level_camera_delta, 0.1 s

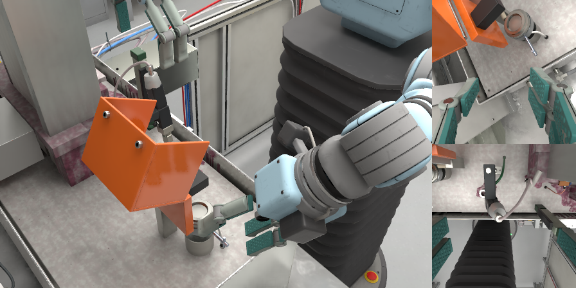R -107 355 597, 0 100 0, -66 0 75, 120. L 20 452 321, -56 81 18, 83 53 17, 61. Camera 626, 0 69 73, 100 0 0

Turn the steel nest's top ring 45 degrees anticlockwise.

R500500500 L494507505511485505500
